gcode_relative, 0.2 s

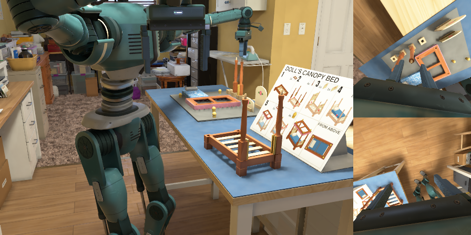R 456 -347 361, 0 0 -100, -72 -70 0, 110. L 197 760 262, -1 1 -100, 2 -100 -1, 42. Base. Camera 811 -925 462, -50 81 -30, 85 52 -1

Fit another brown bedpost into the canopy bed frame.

T2 G91 G1 X-1.3 Y1.0 Z-22.5 A-0.4 B-0.3 C0.5 S42.1
